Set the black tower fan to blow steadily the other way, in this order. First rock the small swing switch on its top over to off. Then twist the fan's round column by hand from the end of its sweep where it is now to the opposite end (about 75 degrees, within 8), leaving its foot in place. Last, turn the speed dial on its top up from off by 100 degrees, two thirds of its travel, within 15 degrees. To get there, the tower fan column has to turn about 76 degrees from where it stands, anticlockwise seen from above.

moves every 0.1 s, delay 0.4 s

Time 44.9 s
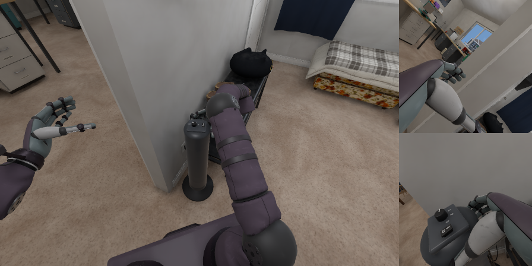C550 R499669398436557448437500578114t515457625i521609640m504606641r488602636l473605620e515590345 L412588339568506573572510432114t515524637i521391641m504391641r487390636l472389618e419535216

R504471501501499499500i500504497m500505496r500506495l499507493
R502461501502497499500l500504497e498481492
R499455501503494498500t500499499
R495453501503492497500l500501500
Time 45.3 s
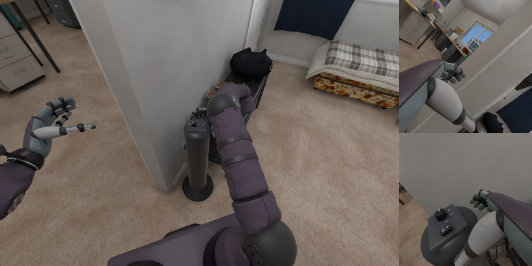C550 R500668398436557448437500578114t516453622i521631625m504629626r488629622l470628605e515589345 L412588339568506573572510432114t515524637i521391641m504391641r487390636l472389618e419535216

R492453500503490496500
R490455500503490496500
R493467500
R496481500
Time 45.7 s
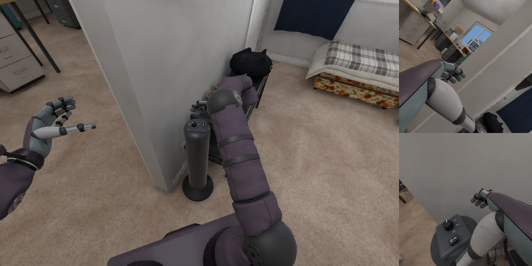C550 R502657401439559447434500575114t515452621i521634623m504633623r488634619l469632601e517584345 L414588341568506573573510432114t515524637i521391641m504391641r487390636l472389618e421535218

hold
hold
hold
hold
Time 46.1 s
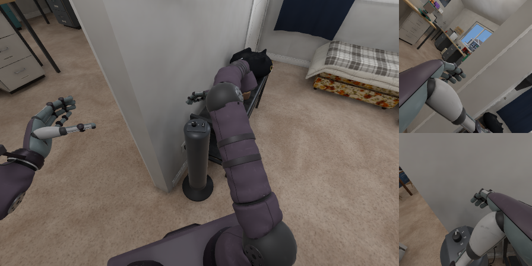C550 R500645401447563444427500569114t516452620i521634623m504633623r488634619l469634600e516578341 L414588341568506573573510432114t515524637i521391641m504391641r487390636l472389618e421535218

Ri500499501m500499501l500500501
Rt500504505i498493507m500482505r500490504l500498502
Rt500512511i496485513m500434498r500449507l499478516
Rt500519514i495480514m502413472r502411482l502426516
Rt499517510i496483510m503431452r503418451l507404481
Rt500512506r508457453l509431445
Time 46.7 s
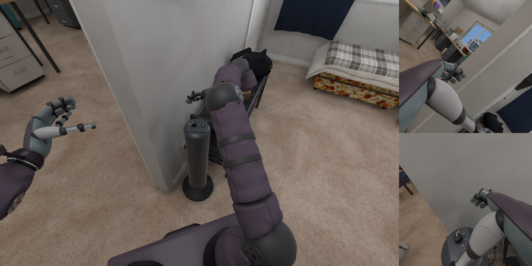C550 R500644401447563443427500568114t516452620i521633624m504632624r488633619l469634600e516577341 L414588341568506573573510432114t515524637i521391641m504391641r487390636l472389618e421535218

Rr503489472l506475452
Rm500498495r500498490l503498481
Rr500499494l501501494
hold
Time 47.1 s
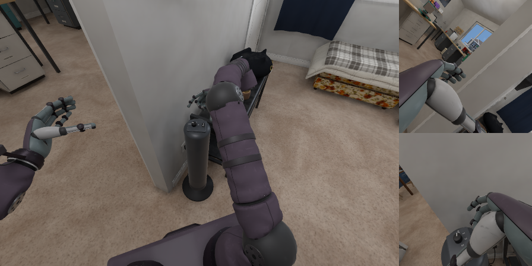C550 R500644401447563443427500568088t515472636i515612640m506539589r491537588l473540601e516577341 L414588341568506573573510432114t515524637i521391641m504391641r487390636l472389618e421535218

hold
hold
hold
Rt500499500
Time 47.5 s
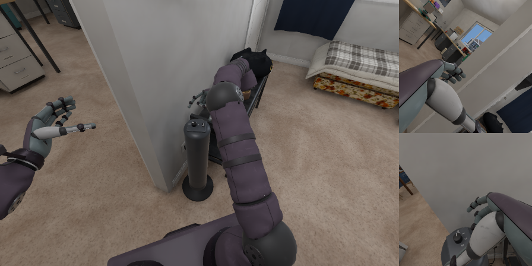C550 R500644401447563443427500568082t516476637i515610640m506535580r492532571l478531564e516577341 L414588341568506573573510432114t515524637i521391641m504391641r487390636l472389618e421535218

hold
R500499499501499500500t499508502i500495500
R498500498t499512502i500487500
R496501496501497500500t500513502i500487500
R493502495501496499500t500514500i500488500
R491503493502494499500t500513500i500487500
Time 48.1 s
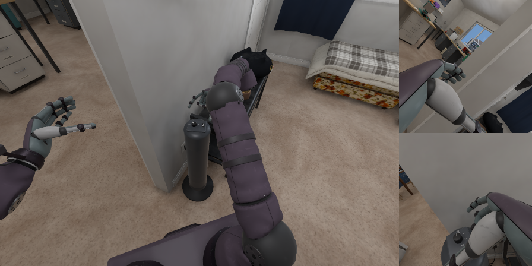C550 R500644401447563443427500568082t515475637i515609640m506535580r492532570l478532563e516577341 L414588341568506573573510432114t515524637i521391641m504391641r487390636l472389618e421535218

R489504493502494498500t500511500i500488500
R488506492502493498500t500512500i500488500
R489508493502493498500t500511500i500488500
R491509494502493498500t500509500i500488500
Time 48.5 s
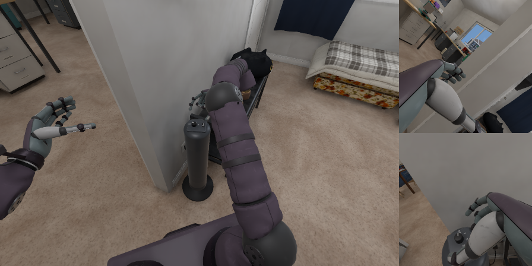C550 R499644400450564442425500566055t515494640i515593640m506535580r492532570l478532563e515578341 L414588341568506573573510432114t515524637i521391641m504391641r487390636l472389618e421535218

R493511495503494499500t500505500i500490500
R494512496503494499500t500504500i500495500
R496513497502494499500t500504500i500497500
R498513498501495499500t500496500i500497500
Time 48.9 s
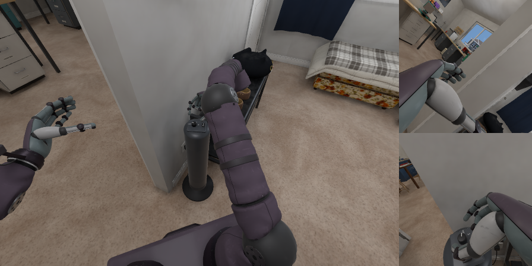C550 R495647398455567440420500560032t515508640i515576641m506535580r492532570l478532563e513578340 L414588341568506573573510432114t515524637i521391641m504391641r487390636l472389618e422535218

R499513499501497499500t501501500i501492499m500500498r500501498l500500498
R500512500t500499500i501500500m501500500r499500500l500499500
R500510500t500506499i500497499m501500500r500500499l500500499
R501508499t500503500i499504501m500500501r500500501l500500501
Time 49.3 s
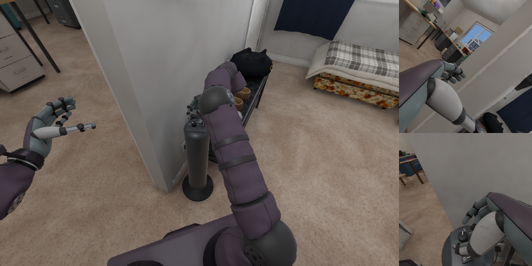C550 R493651397460569439416500554023t515514640i515568640m506535580r492532570l478532563e511580341 L414588341568506573573510432114t515524637i521391641m504391641r487390636l472389618e422535218

hold
R500502499r500500501
Ri500501500
hold
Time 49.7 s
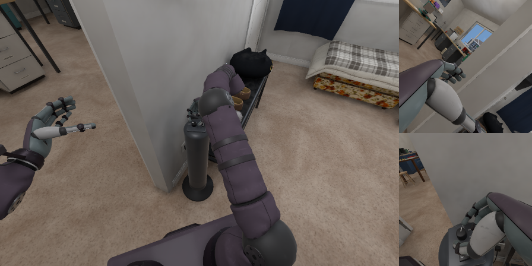C550 R493655397462569439415500553020t515515639i515564640m507535579r491532569l478532562e511583342 L414588341568506573573510432114t515524637i521391641m504391641r487390636l472389618e422535218

hold
Rt500505500i500494500
hold
Rt500505500i500494500
Rt500504500i500494500
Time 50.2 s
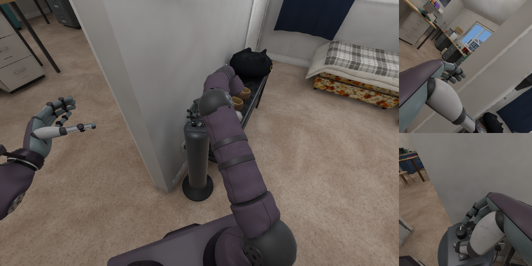C550 R493656397462569439415500553021t515516640i515568641m507535579r491532570l478532563e511584342 L414588341568506573573510432114t515524637i521391641m504391641r487390636l472389618e422535218

Rt500504500i500494500
Rt500504500i500494500
Rt500501500i500497499
Rt500506499i501492497m500500499r500500499l500500499
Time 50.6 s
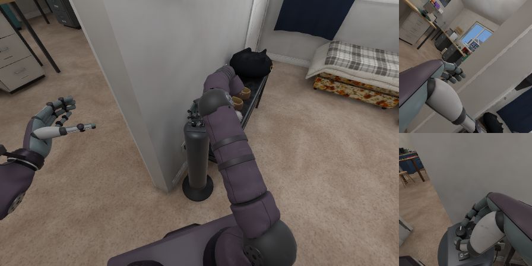C550 R493656397462570439415500553012t515521640i515561641m507535579r491532570l478532563e511584342 L414588341568506573573510432114t515524637i521391641m504391641r487390636l472389618e422535218

Rt501512497i502487494m500500496r500500496l500500497
Rt501516496i502483493
R501499499m500500496r500500496l500501497
R502499498500504500500t501516496i502483494m500500496r500501496l500501497
R502499498500509500500m500500496l500501497
R503499497500516500500m500500496r500501497l500501497e493485490
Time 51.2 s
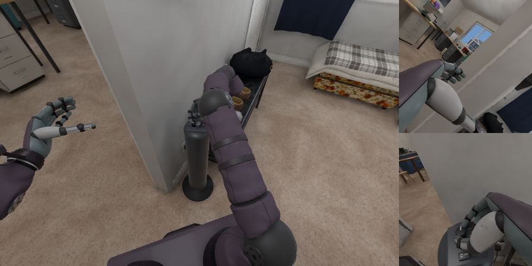C550 R493656397462570439415500553008t515524640i515558641m507535578r491532569l478532561e511584342 L414588341568506573573510432114t515524637i521391641m504391641r487390636l472389618e422535218

R503499496500521500500m500500496r500501497l500501497
R504499496500524500500
R504499495500525500500t502515496m500501497r500501497l500501497
R504499495500525500500e491476481
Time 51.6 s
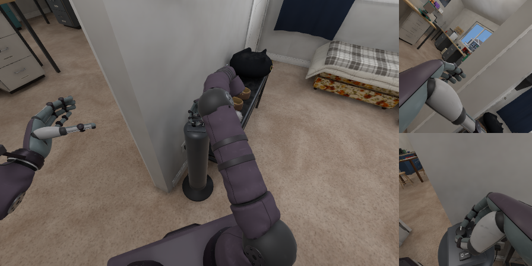C550 R493656397460569440417500556007t515525639i515558641m507535572r491533563l478533557e511582342 L414588341568506573573510432114t515524637i521391641m504391641r487390636l472389618e422535218

R503499495500525500500m500502498r500501498l499501498e489477480
R503499495500525500500
R502499494500525500500i502482493r499502499l500501500
R502499494500525500500
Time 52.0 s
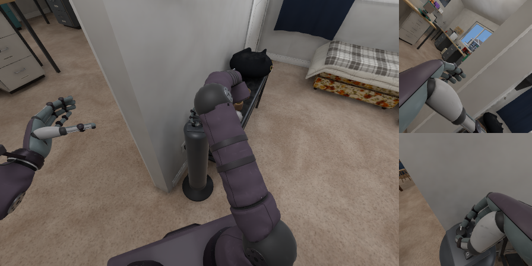C550 R492655394446569452433500575007t515525639i515558641m507535568r491534560l478534554e506574334 L412588339568506573572510431114t515524637i521391641m504391641r487390636l472389618e419535216

R502499494500525500500e489480476
R502499494500525499500
R501499494500525499500
R501499494500525500500
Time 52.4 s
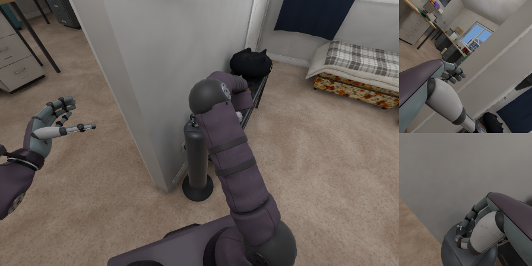C550 R494656396435569469456500590008t515525639i515558641m507537566r491536558l477535552e505568330 L414589341568506573573510432114t515524637i521391641m504391641r487390636l472389618e421535218

R501499494500525500500
R500500494500525500500e485486472
R500499494500525500500e482488470
R500499494500525500500
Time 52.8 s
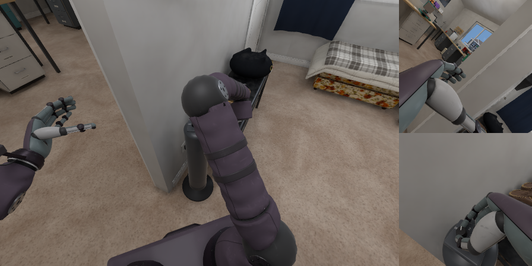C550 R494656396429570488483500599008t515525639i514558641m507537566r490537557l477536552e502561322 L414589341568506573573510432114t515524637i521391641m504391641r487390636l472389618e421535218

R499499494500525500500
R499500494499525500500
R498499494499525500500
R498499494500525500500
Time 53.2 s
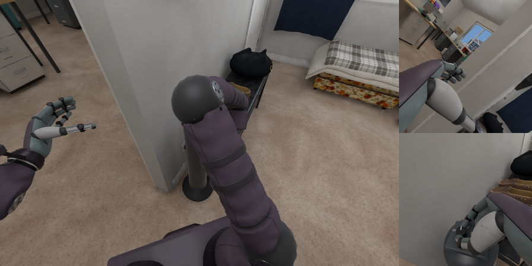C550 R494656396428569508511500599008t515525639i514558641m507537566r490537557l477536552e498556313 L414588341568506573573510432114t515524637i521391641m504391641r487390636l472389618e421535218

R498499494500525500500
R498500495500523500500
R498499495500519500500
R499499496500513500500
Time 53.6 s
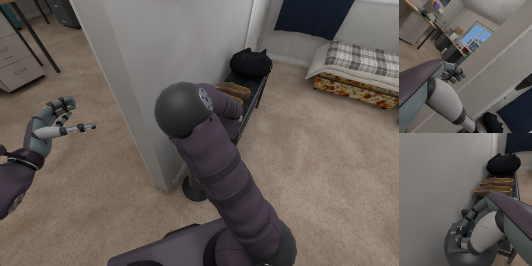C550 R494656395433569527538500592008t515525639i514558641m507537566r490537557l477536552e492553304 L414588341568506573573510432114t515524637i521391641m504391641r487390636l472389618e421535218

hold
hold
R500499499
hold
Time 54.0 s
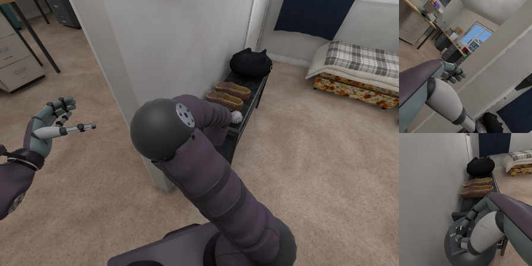C550 R494656395442569544561500580008t515525639i515558641m507537566r490537557l477536552e485554294 L414589341568506573573510432114t515524637i521391641m504391641r487390636l472389618e422535218

hold
hold
hold
hold
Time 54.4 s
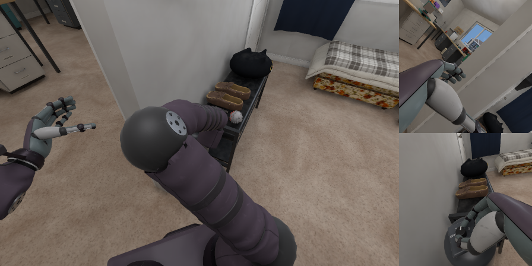C550 R494656395445569547565500576008t515525639i515558641m507537566r490537557l477536552e483555291 L414589341568506573573510432114t515524637i521391641m504391641r487390636l472389618e422535218

hold
hold
hold
Rt501511497i502485494
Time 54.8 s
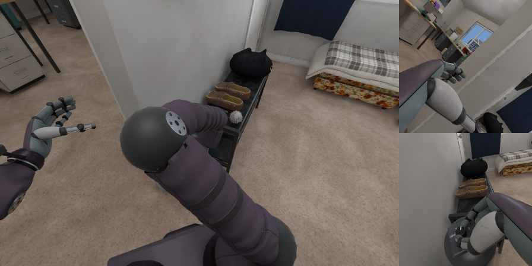C550 R494656395445569547566500576008t515525639i515558641m507537566r490537557l477536552e483555291 L414589341568506573573510432114t515524637i521391641m504391641r487390636l472389618e422535218

Rt501504499i501494498
R500497499t500499500i500501500
R500496499t500497500i500503500
R500492499t500495500i500504500
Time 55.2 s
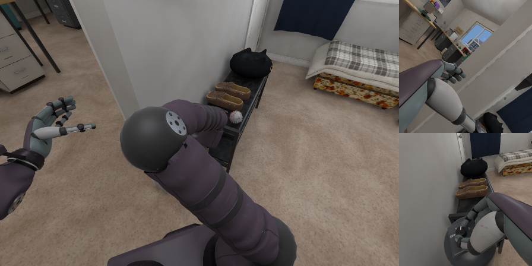C550 R494656395445569547566500576008t515525639i515558641m507537566r490537557l477536552e483555291 L414589341568506573573510432114t515524637i521391641m504391641r487390636l472389618e422535218

R501488500t500485500i500515499m500498506r500498505l500498504
R502481499501499501500t500476500i500525499m500499507r500498506l500498505
R505474498502499502500t500472501i500532499m500499507r501498506l500498506
R511465495503498503500t500475501i500528500m500500507r501499506l500499505
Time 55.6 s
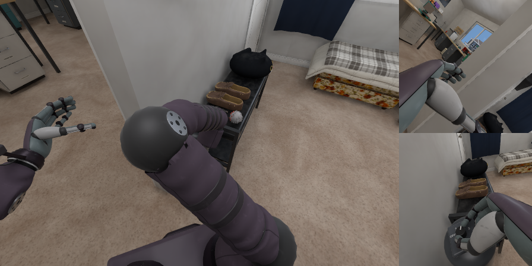C550 R494656395445569547565500576011t515524639i515561642m507537566r490537557l477536552e483554291 L414589341568506573573510432114t515524637i521391641m504391641r487390636l472389618e422535218

R518457491504498504500t500484500m500499506r501498506l500498505
R526454487504498505500t500491498m500500505r500498505e545468477
R530455484504498506500m500500502e550468476
R532460483504498506500e550472477
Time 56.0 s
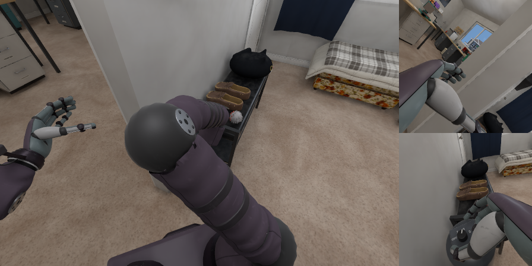C550 R494651394445569547565500576048t515499640i514587641m507536573r491535563l478533557e487551288 L414589341568506573573510432114t515524637i521391641m504391641r487390636l472389618e421535218

R531465483504498506500
R527473485504498504500
R521480489503498504500
R514488493
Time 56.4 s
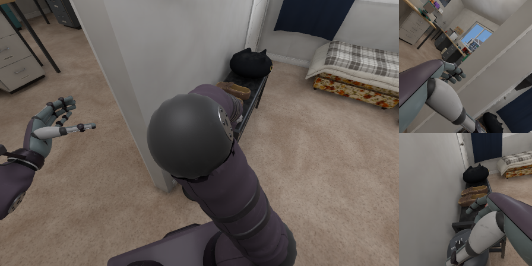C550 R501636391440564549563500577073t515482639i514604641m507535580r491532570l478531562e499541281 L414588341568506573573510432114t515524637i521391641m504391641r487390636l472389618e421535218

hold
hold
hold
hold
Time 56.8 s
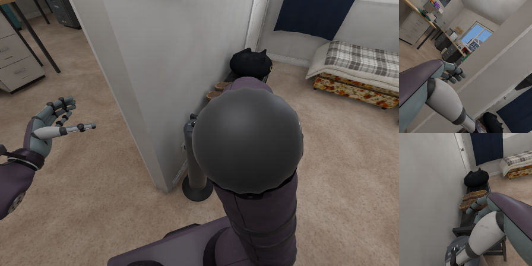C550 R511625386436558550562500579074t515481639i514604641m507535580r491532570l478531562e513534275 L415587341568506573573510432114t515524637i521391641m504391641r487390636l472389618e423534218

hold
hold
hold
hold
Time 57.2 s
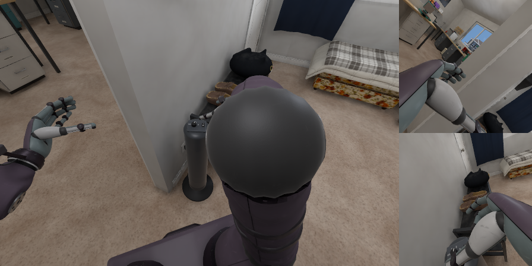C550 R512624386435557550561500579074t515481639i514604641m507535580r491532570l478531562e515533274 L415587341568506573573510432114t515524637i521391641m504391641r487390636l472389618e423534218

hold
hold
hold
hold
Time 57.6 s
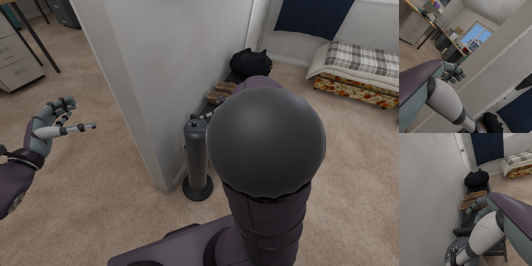C550 R512624386435557550561500579074t515481639i514604641m507535580r491532570l478531562e515533274 L415587341568506573573510432114t515524637i521391641m504391641r487390636l472389618e423534218

hold
hold
hold
hold
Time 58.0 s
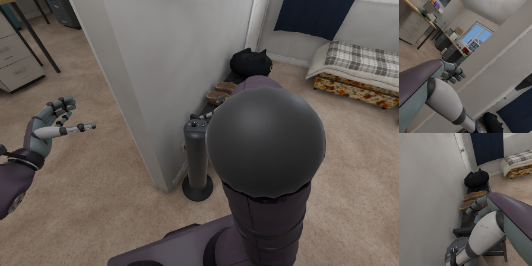C550 R512624386435557550561500579074t515481639i514604641m507535580r491532570l478531562e515533274 L415587341568506573573510432114t515524637i521391641m504391641r487390636l472389618e423534218

hold
hold
hold
hold
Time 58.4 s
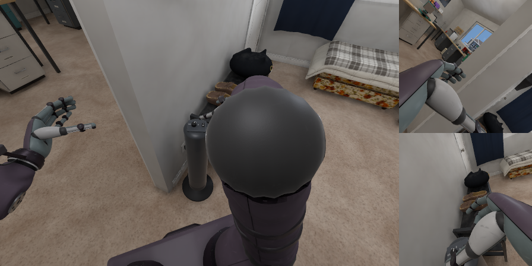C550 R512624386435557550561500579074t515481639i514604641m507535580r491532570l478531562e515533274 L415587341568506573573510432114t515524637i521391641m504391641r487390636l472389618e423534218

hold
hold
hold
hold
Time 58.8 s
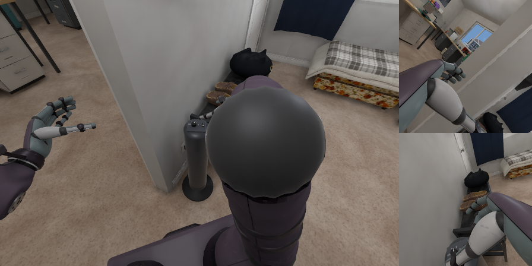C550 R512624386435557550561500579074t515481639i514604641m507535580r491532570l478531562e515533274 L415587341568506573573510432114t515524637i521391641m504391641r487390636l472389618e423534218

hold
hold
hold
hold
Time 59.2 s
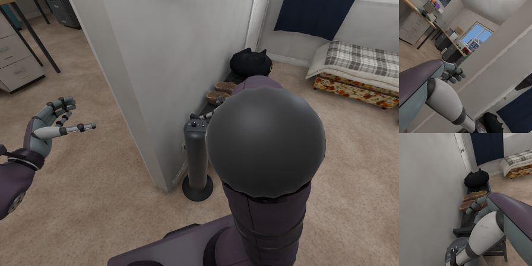C550 R512624386435557550561500579074t515481639i514604641m507535580r491532570l478531562e515533274 L415587341568506573573510432114t515524637i521391641m504391641r487390636l472389618e423534218

done
